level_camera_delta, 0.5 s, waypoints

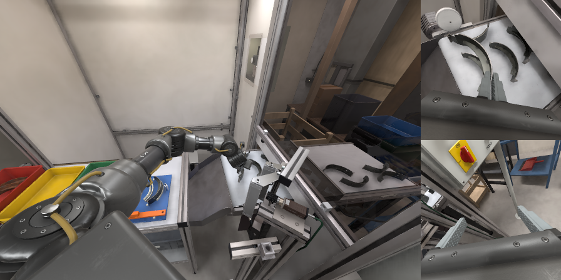R 460 624 -110, 48 50 72, 71 25 -65, 110. L 193 589 584, 36 75 56, 84 0 -55, 5. Base. Head 34 36. Camera 694, 0 58 81, 100 0 0

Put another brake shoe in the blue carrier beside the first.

R499500500500500500500 L305464473500500500495 B500500500 E499500
